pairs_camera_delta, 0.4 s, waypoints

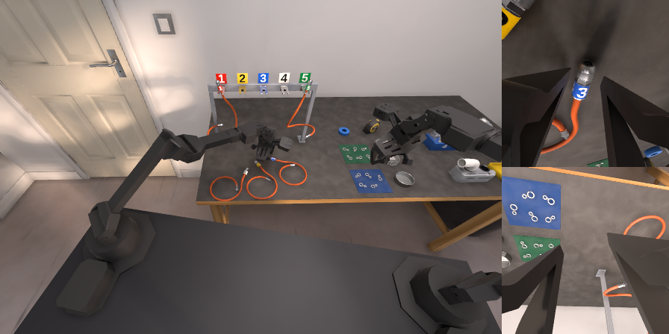R 392 -25 643, -8 42 90, -91 33 -24, 40. L 87 -47 942, 28 47 84, 33 -86 38, 28. Camera 1504, 0 -66 -75

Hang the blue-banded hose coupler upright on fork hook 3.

R: position x=+0 y=+0 z=+0 rotation rx=+0.1 ry=+0.0 rz=-0.1 grip=-1 | L: position x=+3 y=+2 z=+7 rotation rx=+0.1 ry=-0.2 rz=-0.5 grip=-18
